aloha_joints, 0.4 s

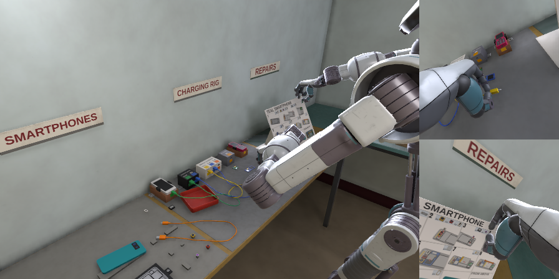R joints 114 72 -123 109 34 -42 79, 719 -445 283, 26 0 -96, 95 -17 26, 4, tips 24 41 133, 27 76 136, 9 54 93. L joints 45 26 -69 108 5 -98 91, 575 14 36, 1 0 -100, -90 -43 -1, 0, tips 24 -48 133, 28 -66 135, 8 -56 79. Torso joints 558. Base. Camera -235 1059 825, 70 -57 -44, -63 -78 0
[0.793, 0.452, -1.210, 1.882, 0.085, -1.712, 1.584, 0.00, 0.024, -0.048, 0.133, 0.028, -0.066, 0.135, 0.008, -0.056, 0.079, 1.992, 1.259, -2.147, 1.896, 0.592, -0.726, 1.377, 0.03, 0.024, 0.041, 0.133, 0.027, 0.076, 0.136, 0.009, 0.054, 0.093, 0.558, 0.000, 0.000, 0.000]

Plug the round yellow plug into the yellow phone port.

[0.821, 0.308, -1.167, 1.792, 0.140, -1.850, 1.654, 0.00, 0.025, -0.052, 0.131, 0.028, -0.063, 0.134, 0.008, -0.055, 0.079, 1.990, 1.259, -2.148, 1.894, 0.592, -0.724, 1.377, 0.03, 0.024, 0.040, 0.134, 0.027, 0.076, 0.136, 0.009, 0.054, 0.093, 0.558, 0.000, 0.000, 0.000]
